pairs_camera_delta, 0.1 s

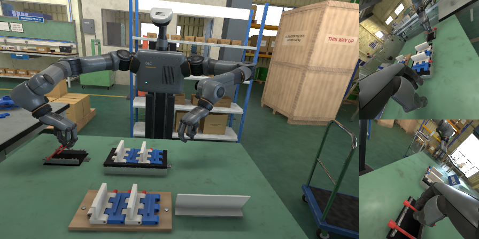R -440 95 765, -8 93 36, 100 6 7, 1, tips 17 37 123, 24 55 125, 6 54 124, -13 41 58. L 34 73 817, -7 93 36, 79 -17 59, 29, tips 17 -24 123, 26 -70 125, 6 -69 125, -13 -40 66. Base. Camera 458, 8 -93 -36

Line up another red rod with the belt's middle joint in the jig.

R: position x=+0 y=-1 z=-1 rotation rx=+0.1 ry=+0.0 rz=+0.0 grip=-1 thumb thumb_x=+1 thumb_y=+9 thumb_z=-3 index index_x=+0 index_y=-6 index_z=-2 middle middle_x=+0 middle_y=-4 middle_z=-2 ring ring_x=+0 ring_y=+1 ring_z=-2 | L: position x=+0 y=+0 z=+0 grip=+1 thumb thumb_x=+0 thumb_y=+0 thumb_z=+1 index index_x=+1 index_y=-1 index_z=+0 middle middle_x=+0 middle_y=+0 middle_z=+0 ring ring_x=+0 ring_y=+0 ring_z=-1 | base forward=+0 left=+0 turn_left=+0.0
